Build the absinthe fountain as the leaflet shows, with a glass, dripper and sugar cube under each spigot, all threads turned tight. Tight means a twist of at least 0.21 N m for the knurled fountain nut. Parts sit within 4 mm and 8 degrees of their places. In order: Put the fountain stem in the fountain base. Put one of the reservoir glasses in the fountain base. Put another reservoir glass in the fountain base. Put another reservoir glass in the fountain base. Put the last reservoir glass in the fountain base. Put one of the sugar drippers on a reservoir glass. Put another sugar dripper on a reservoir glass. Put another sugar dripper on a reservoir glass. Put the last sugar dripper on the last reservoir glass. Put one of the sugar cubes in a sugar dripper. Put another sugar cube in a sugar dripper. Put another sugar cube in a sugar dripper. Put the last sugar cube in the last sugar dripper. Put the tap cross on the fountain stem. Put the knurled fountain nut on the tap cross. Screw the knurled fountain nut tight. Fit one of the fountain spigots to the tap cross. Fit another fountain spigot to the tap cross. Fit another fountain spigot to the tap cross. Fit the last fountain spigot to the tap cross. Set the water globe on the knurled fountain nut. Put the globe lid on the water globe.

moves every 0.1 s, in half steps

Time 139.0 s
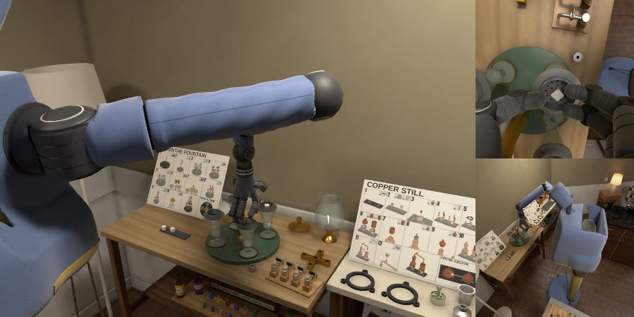C520 R500679576500600500444500417023t500476659i515522660m485522660e545548488

R496470499
R496466499
R498468498
R498478498
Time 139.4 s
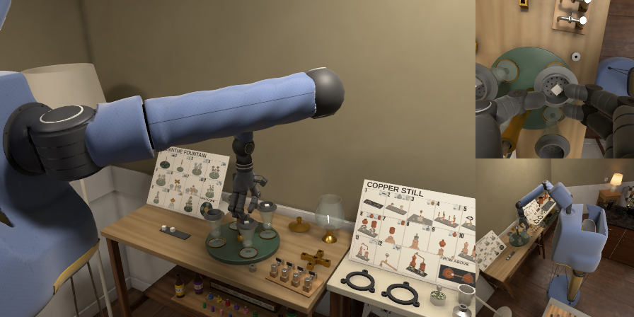C520 R500673576500600500444500417023t500476659i515522660m485522660e545546486

hold
hold
hold
R474486502500504498500e496492513
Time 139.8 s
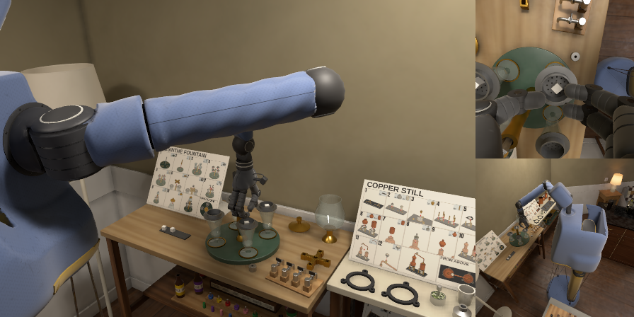C520 R500672576500600500444500417023t500476659i515522660m485522660e545546486

R446476505500506498500e492488526
R413478510500510500500e485492545
R391486514500512500500e478498564
R381492516500512500500e472500576
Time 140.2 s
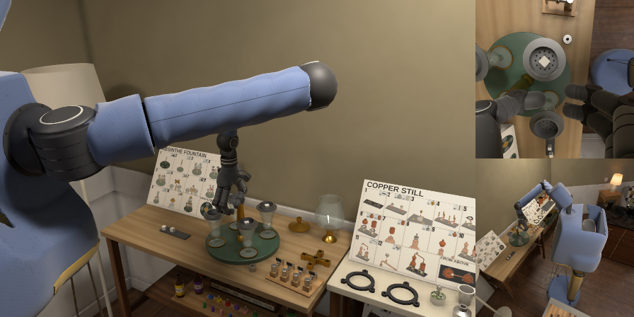C520 R484669578500600500438500421023t500476659i515522660m485522660e541543496

R377496518500512500500e463502585
R378506524500512500500e458510592
R382514536500512500500e448516602
R388526549500514502500e442526603
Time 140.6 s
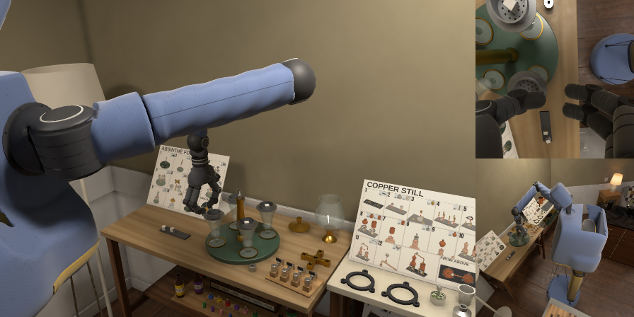C520 R458670584501600500431501427023t500476659i515522660m485522660e532544517

R396536558500514502500e441534597
R405540566500512502500e433536596
R410548569500512500500e430542593
R415550577502512500500e427544587
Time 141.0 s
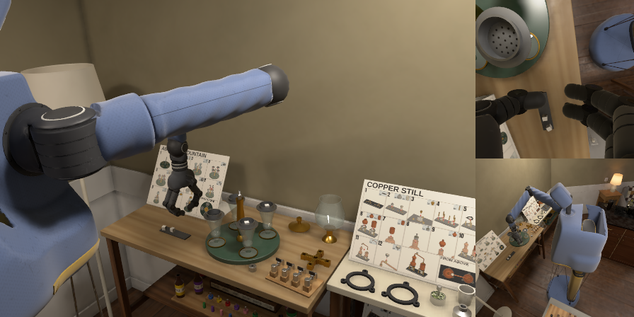C520 R438679598500600499425500434023t500476659i515522660m485522660e517551540

R422554578502512500500e428550579
R426554581502512502500e427550573
R430556580502510502500
R434558582502510500500
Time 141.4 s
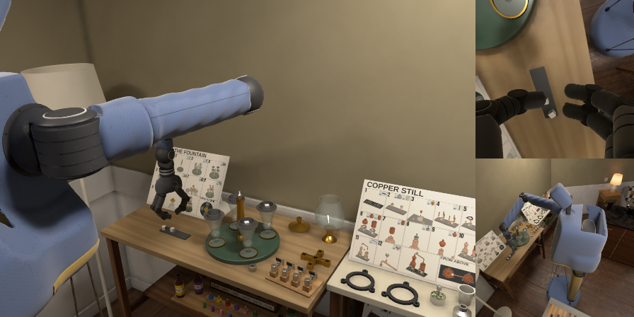C520 R422692616500600499419499441023t500476659i515522660m485522660e500561556

R440554581504510499500
R449548571504508499500
R461542557504508499500
R476534538e461526521
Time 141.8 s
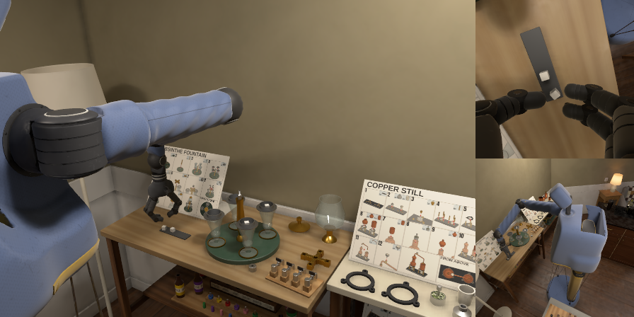C520 R410703631500600499415499447023t500476659i515522660m485522660e484571567

R489530518
R497514507
R498506500
hold
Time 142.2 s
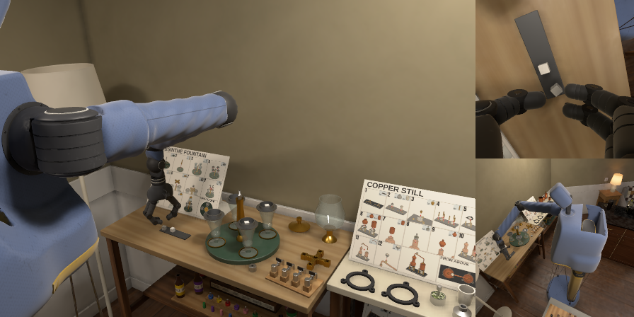C520 R409707634500600500415500447023t500476659i515522660m485522660e481573569

hold
R495514497500502500500
R495530497
R495532497500502500500
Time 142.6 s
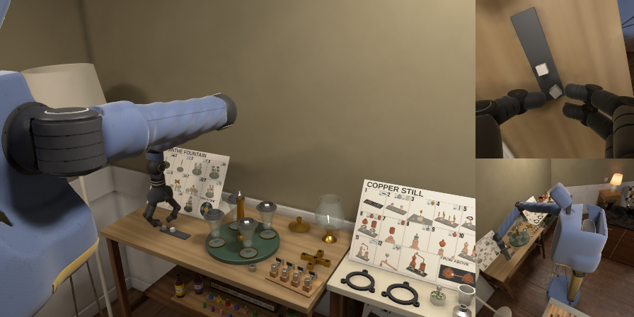C520 R409710634500600500415500448023t500476659i515522660m485522660e481576569

R498522498
hold
R498502498
hold
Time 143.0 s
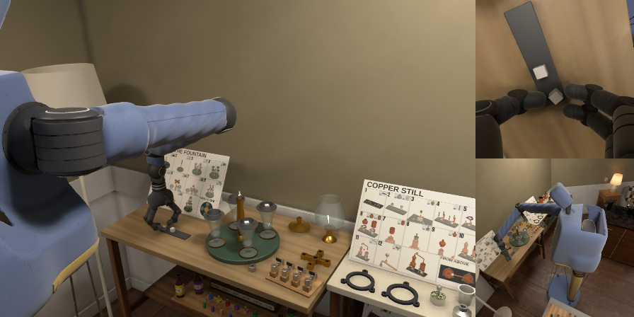C520 R409714634500600500414500448023t500476659i515522660m485522660e480578569

hold
Rt500505500i500495500m500495500
Rt500506500
R498496498t500506500i500495500m500495500
Rt500504500i500495500m500494500
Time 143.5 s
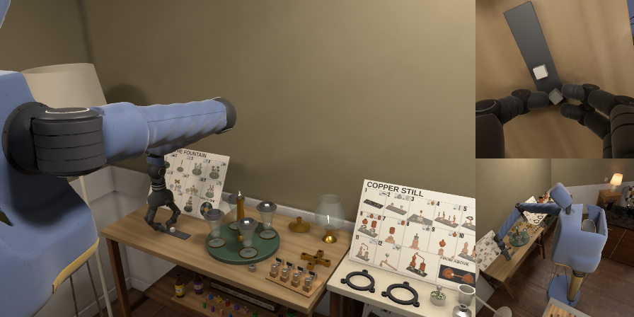C520 R409714634500600500414500448015t500481659i515519660m485518660e480578569

Rt500503500i500495500m500495500
Rt500503500i500495500m500494500
R496498499t500503500i500494500m500494500
Rt500504500i500495500m500494500
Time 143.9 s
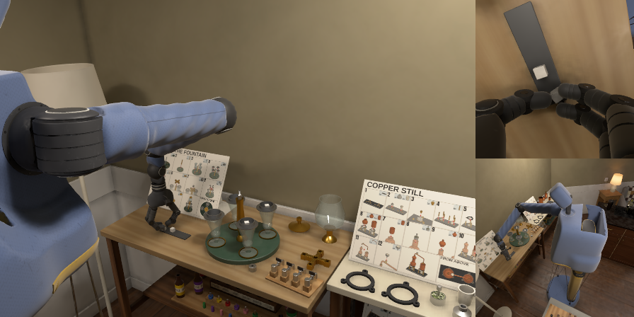C520 R409714634500600500414500448006t500484659i515513661m485512661e480578569

Rt500501499i500499499m500499499
Rt500503497i500498498m500498498
Rt500505495i500497496m500497496
Rt500505496i500496497m500497497
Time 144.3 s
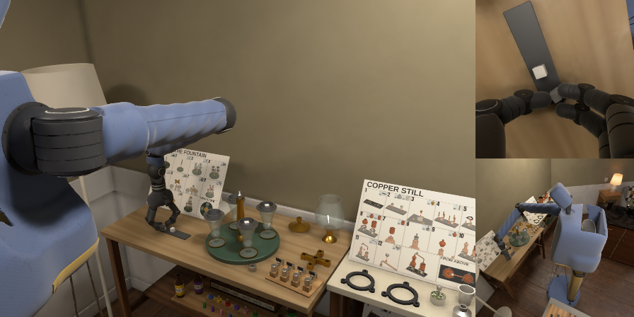C520 R409714634500600500414500448006t500484659i515513660m485512660e480578569

hold
Ri500496498
R498494498
R500474498
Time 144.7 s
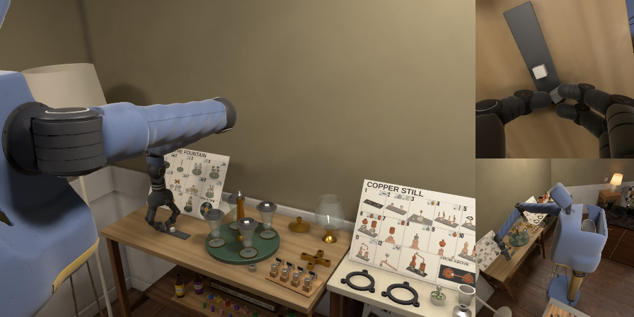C520 R409714634500600500414500449006t500484659i515513660m485512660e480578569

R506452497500496500500
R528434497500492500500e529452489
R556424495500488500500
R580424493498484500500
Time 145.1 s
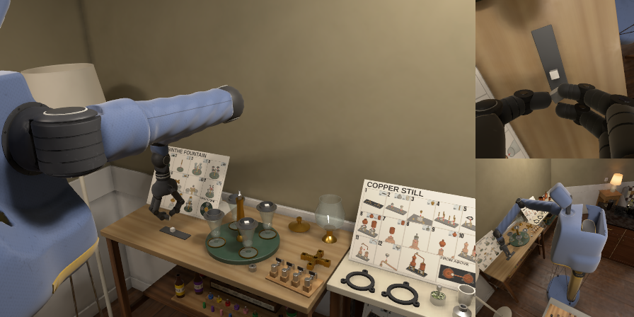C520 R417700633500600501418500443006t500484659i515513660m485512660e487568566

R600428492498484500500
R606436493498484500500
R610440492500484498500e561448453
R610444492500484498500e555452452
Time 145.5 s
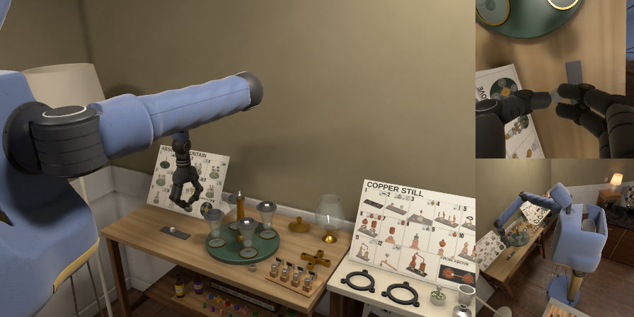C520 R441686631500600501426501433006t500484659i515513660m485512660e501557555

R610446494500484500500e554454449
R610450490498486500500
R614446491498486498500
R614452491500484498500
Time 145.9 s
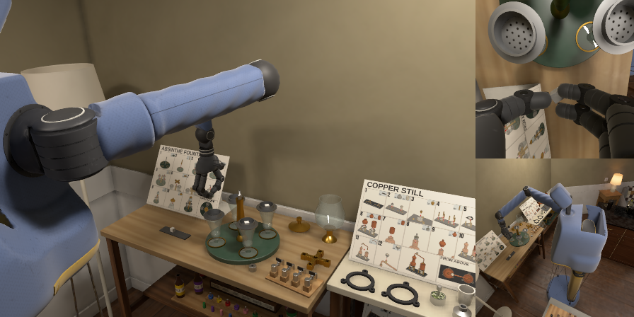C520 R466676630500600500434500425006t500484659i515513660m485512660e513547543

R608456492500484500500
R594466493500486500500e527476465
R578476493500488498500
R554496495500490498500
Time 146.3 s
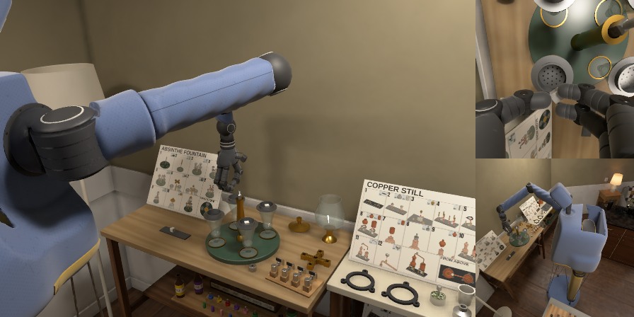C520 R484670628500600500441500419006t500484659i515513660m485512660e520541534

R530510497500494498500
R512510498500496498500
hold
R498496498
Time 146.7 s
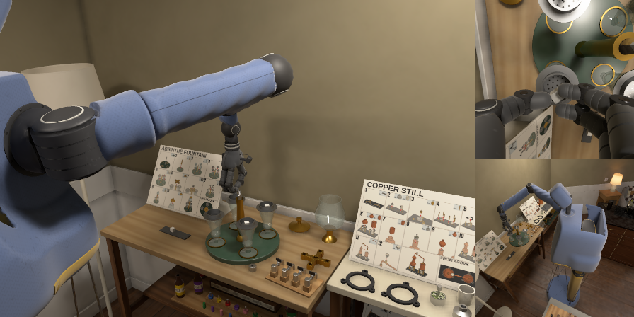C520 R488672628500600500444500417006t500484659i515513660m485512660e521542533

hold
hold
hold
R498514498500502500500
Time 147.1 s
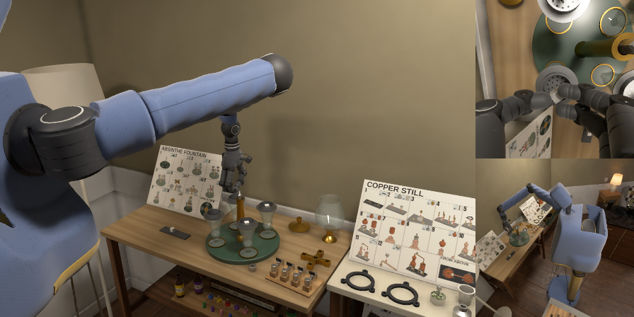C520 R488672628500600500444500417006t500484659i515513660m485512660e521542533

R499528496
R499530496
R498522498
R496510499
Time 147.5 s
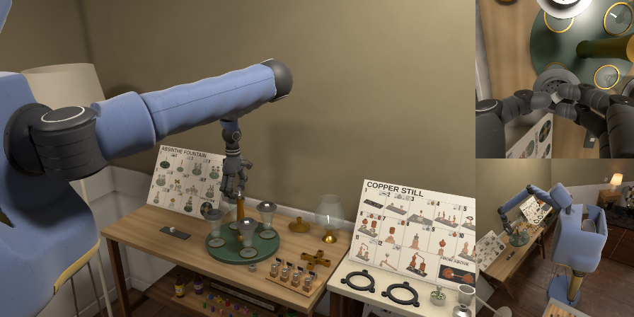C520 R489678628500600500443500418006t500484659i515513660m485512660e521546534

hold
hold
hold
Rt500504498i500497499m500498500
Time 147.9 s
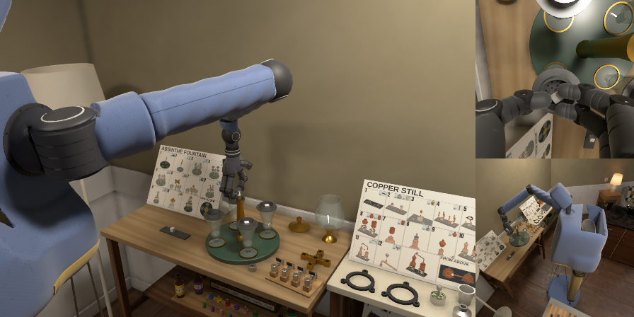C520 R489679628500600500443500418006t500484659i515513660m485512660e521546534

Rt500501500i500499500m500499500
Rt500499500i500501500m500501500
Rt500497500i500502500m500502500
Rt500496500i500504500m500504500
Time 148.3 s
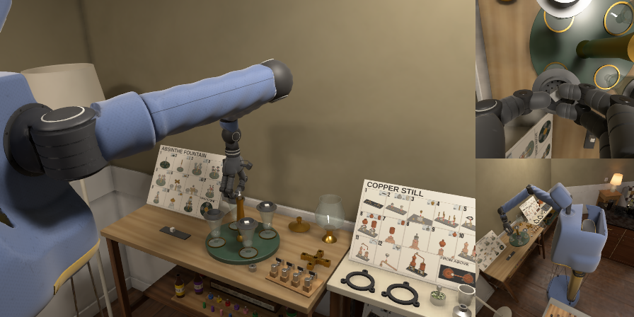C520 R489679628500600500443500418007t500483659i515514660m485513660e521546534

Rt500492500i500508500m500509500
Rt500494500
hold
Rt500499500m500503500
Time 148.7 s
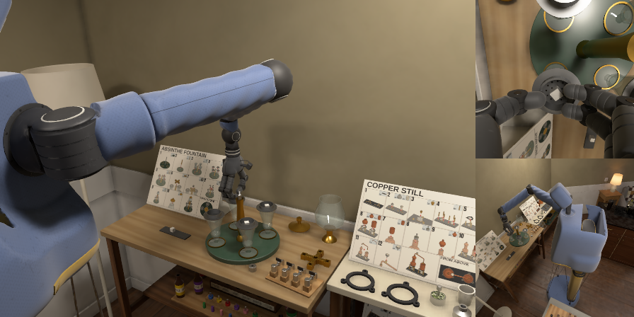C520 R489679628500600500443500418023t500476659i515521660m485522660e521546534

Ri500501500
R498494498
R498482498
R498470498
R498464498
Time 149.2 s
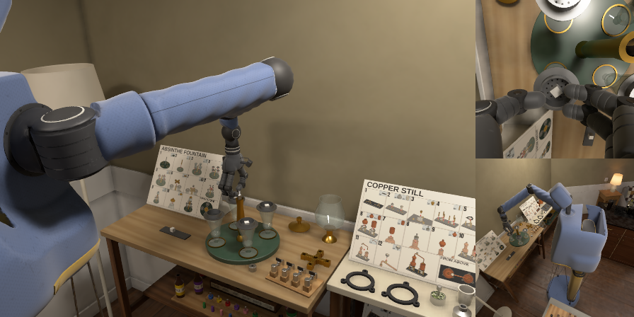C520 R489676628500600500443500418023t500476659i515522660m485522660e521544533

R498466498
R496480499
R496492499
hold
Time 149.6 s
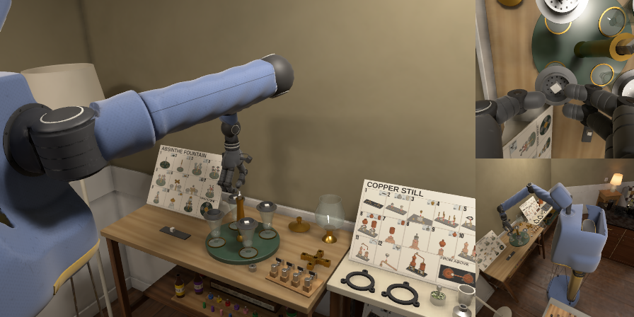C520 R489672628500600500443500418023t500476659i515522660m485522660e522542532

hold
R473496498500492500500
R445498499500482500500e482496523
R415510500500474500500e468500540
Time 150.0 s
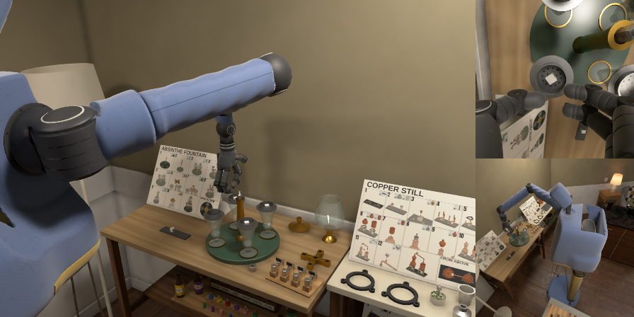C520 R484672628500600500449500414023t500476659i515522660m485522660e520542534

R395522501500472500500
R385534501500470500500
R385538501500470500500
R384540499500470500500
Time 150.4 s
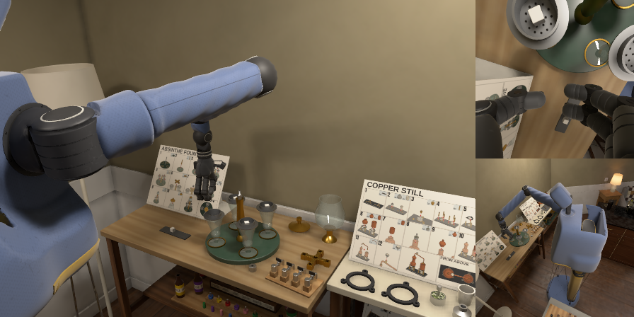C520 R458680628500600500471500404023t500476659i515522660m485522660e511545545

R384540499500470500500e446524555
R384544499500470500500e442526556
R389546500500470500500e440532554
R392554499500470502500e436536553
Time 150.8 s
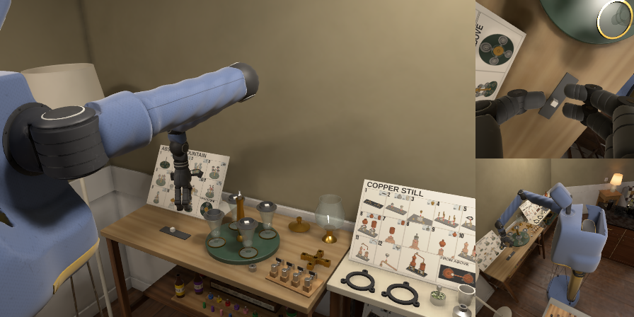C520 R436689629501600500491500400023t500476659i515522660m485522660e499550557

R405556499500470502500e441538546
R425556500502474500500
R445556499502478500500
R471548499500486500500
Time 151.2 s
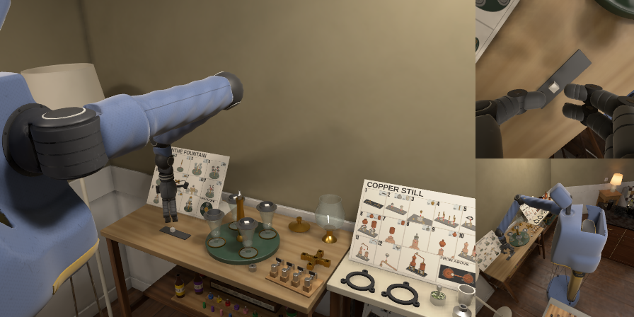C520 R420702629501600500510500401023t500476659i515522660m485522660e487557566

R488538498500492502500
R496520499
R498504498
hold
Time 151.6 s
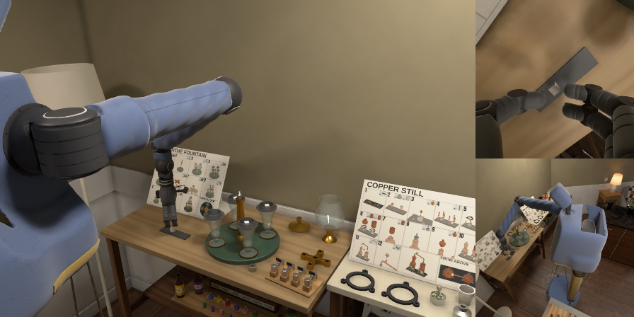C520 R418708629500600500514500401023t500476659i515522660m485522660e485561567

hold
R498514500502498500500
R500530502
R500532500500498498500
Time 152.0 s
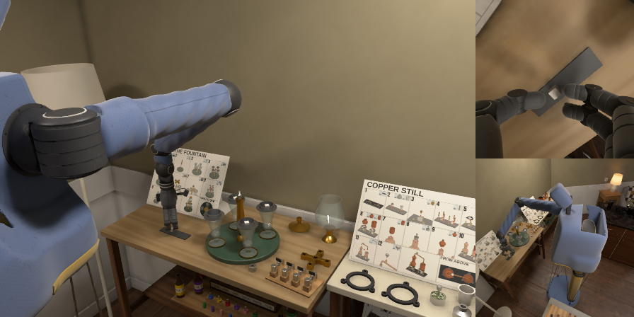C520 R419712629500600500515500401023t500476659i515522660m485522660e485564567

R498522500
R496510499
R498502498
hold
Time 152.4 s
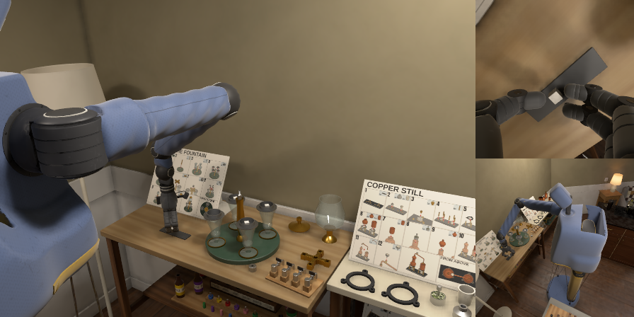C520 R419714630501600500516500401023t500476659i515522660m485522660e484566568

hold
Rt500505500i500495500m500496500
Rt500506500m500495500
Ri500495500m500495500
Rt500504500i500494500m500495500
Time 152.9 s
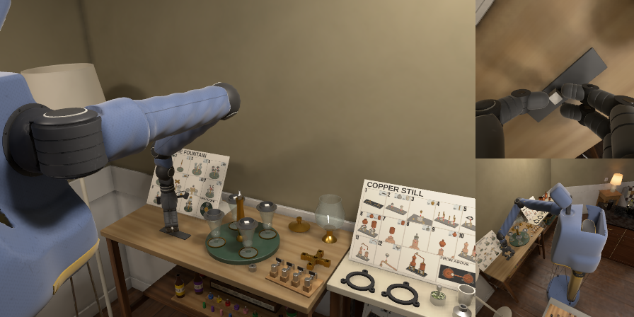C520 R419714630501600500515500401014t500481659i515517660m485518660e484566568

Rt500503500i500495500m500495500
Rt500503500i500495500m500495500
Rt500504500i500494500m500495500
Rt500504500i500494500m500495500
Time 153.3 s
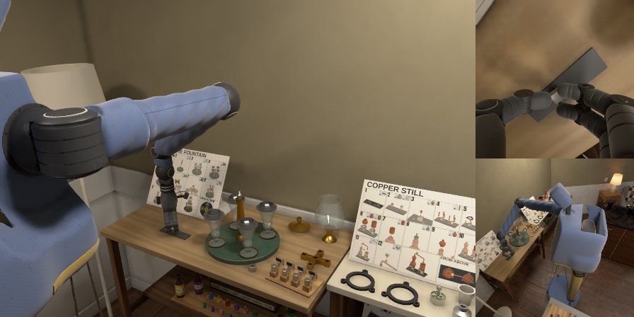C520 R419714630501600500515500401007t500484659i515513661m485513660e484566568

Rt500501499i500499499m500499499
Rt500502497i500498497m500498498
R498500498t500504496i500497496m500497497
Rt500505496i500496497
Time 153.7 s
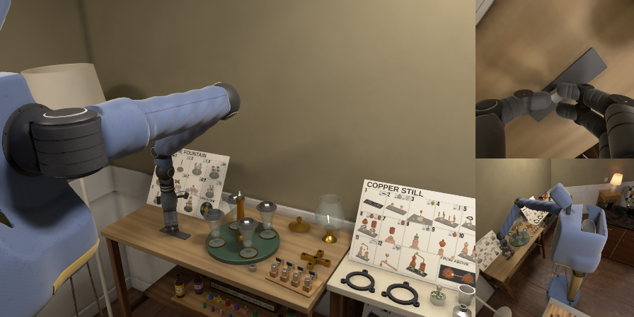C520 R419714630501600500515500401006t500484659i515512660m485513660e484566568

Rt500506497m500496498
hold
R498492498
R498474498500502500500
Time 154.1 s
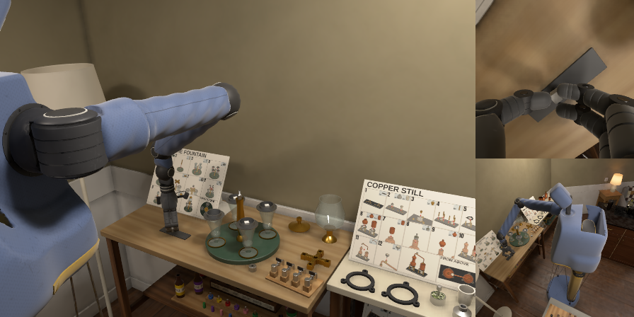C520 R419714629501600500515500401006t500484659i515512660m485513660e484566568

R500452498500504500500e508470497
R511428492500514500500e524458486
R523412482500524500500e542450475
R543408467500530500500
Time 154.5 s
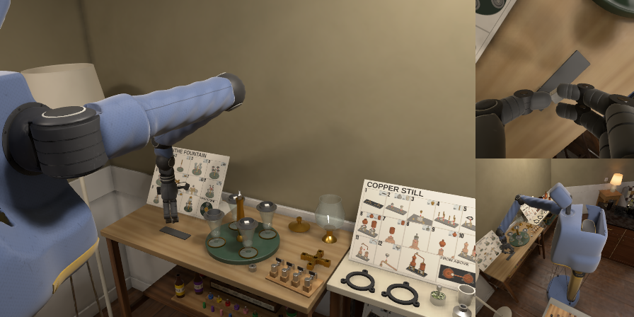C520 R421701628500600501505501400006t500484659i515512660m485513660e490557564

R562408457500534500500
R576418447498536500500
R586430441498534500500
R591438438498532500500e582466418
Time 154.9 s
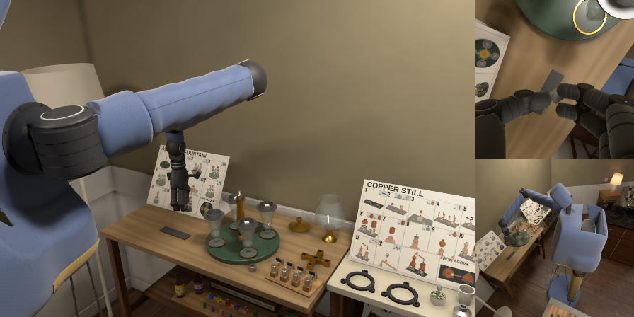C520 R437683617500600501480501402006t500484659i515512660m485513660e507547549

R591446438498532500500e575470417
R587450439498532500500e569472416
R588454441498532500500
R576466445496528499500
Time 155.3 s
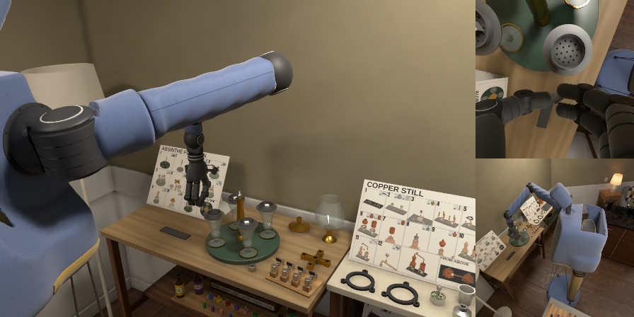C520 R454674606500600501461501408006t500484659i515512660m485513660e523540530

R566476455498524498500
R544496471498520498500
R525512482498514500500
R509512492
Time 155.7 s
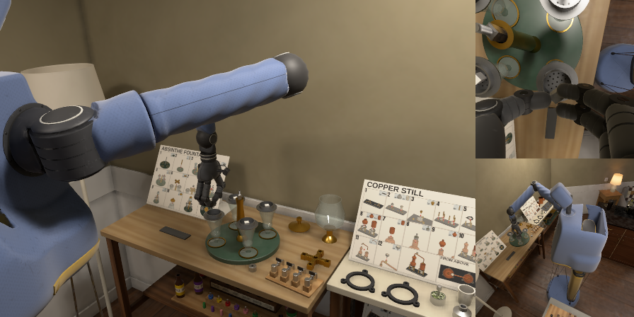C520 R468672597500600500445500417006t500484659i515512660m485513660e530541520

R500504498500502498500
R496498499
hold
hold
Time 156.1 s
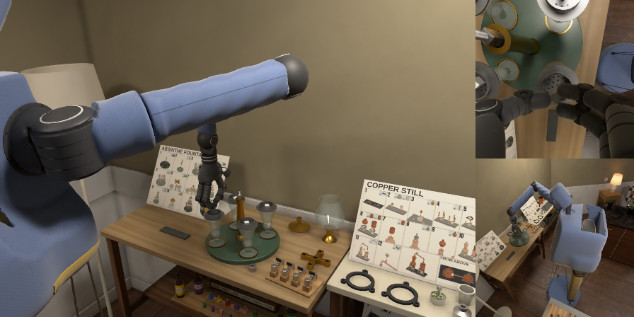C520 R468673597500600500444500417006t500484659i515512660m485513660e530541520

hold
R497512496500496500500
R499528496500492500500
R499530496
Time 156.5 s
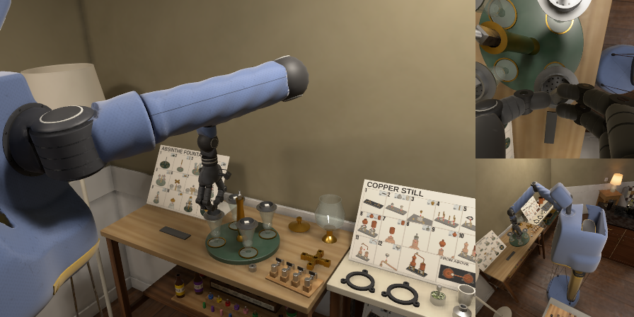C520 R468676596500600500446500416006t500484659i515512660m485513660e530543520

R498522498e499510504
hold
hold
hold
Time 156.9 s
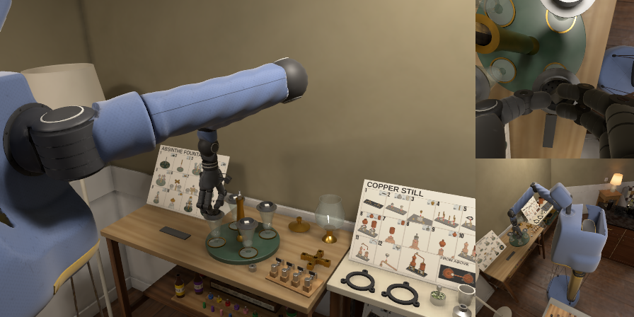C520 R468679596500600500447500415006t500484659i515512660m485513660e529544521

R498498498
R498498498t500504497i500497499m500497498
Rt500502499i500499500m500499500
Rt500499500i500501500m500501500
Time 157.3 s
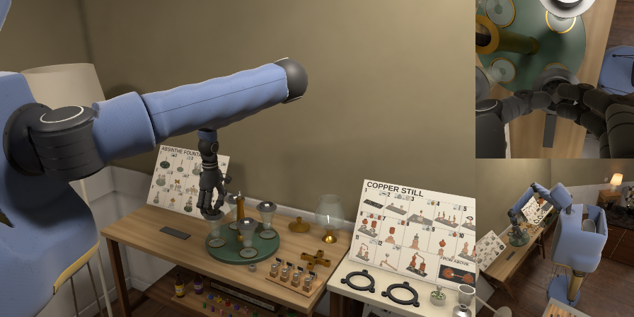C520 R468679596500600500447500415006t500484659i515512660m485513660e529544521

Rt500497500i500502500m500502500
Rt500496500i500504500m500504500
Rt500492500i500509500m500508500
Rt500495500m500508500
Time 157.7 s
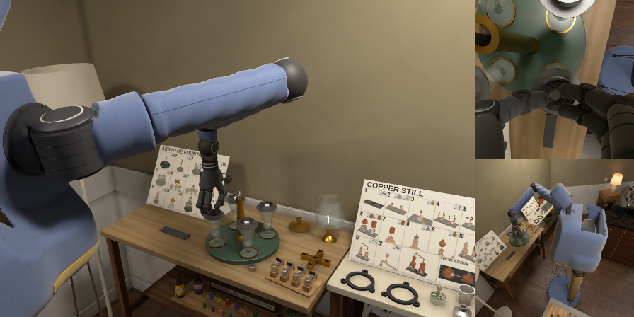C520 R468679596500600500447500415014t500480659i515516660m485516660e529544521

Ri500506500
Ri500503500
Rm500501500
R498494498
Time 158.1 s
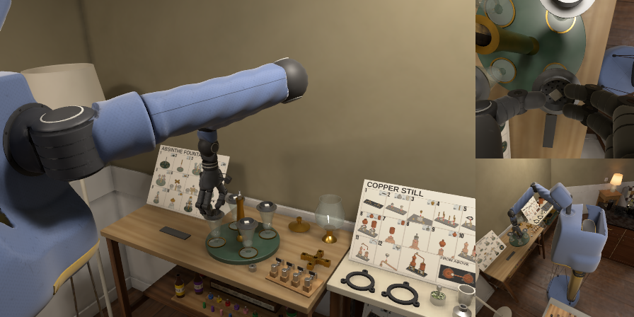C520 R468679596500600500447500415023t500476659i515522660m485522660e529544521

R498484498
R496470499
R496464499
R496468499
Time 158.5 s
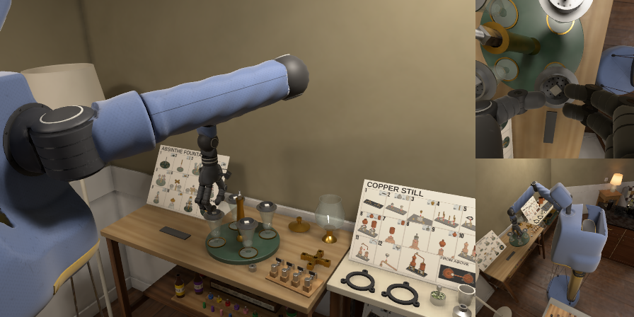C520 R468674596500600500447500415023t500476659i515522660m485522660e530542520

R498480498
hold
hold
hold
